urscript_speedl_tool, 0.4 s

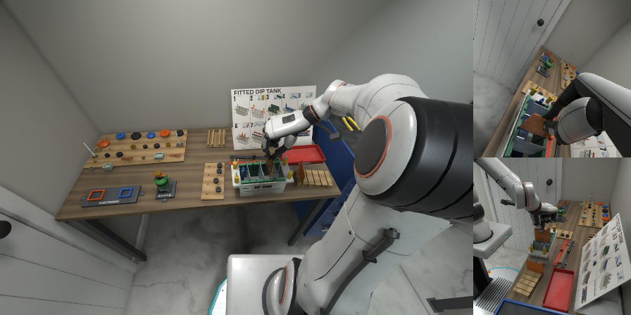R 131 523 471, -12 99 1, -99 -12 7, 0, tips 22 57 175, 25 74 177, 9 64 89, -14 61 79, -31 60 72. Base. Camera 710, 0 75 66, 100 0 0

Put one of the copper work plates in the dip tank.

speedl(in_tool([0.001, -0.006, 0.041, 0.00, -0.01, 0.00]), a=5)
rq_move(255)
set_thumb([0.000, 0.000, 0.000])
set_index([0.000, 0.000, 0.000])
set_middle([0.000, 0.000, 0.000])
set_ring([0.000, 0.000, 0.000])
set_little([0.000, 0.000, 0.000])
set_base([0.000, 0.000, 0.000])
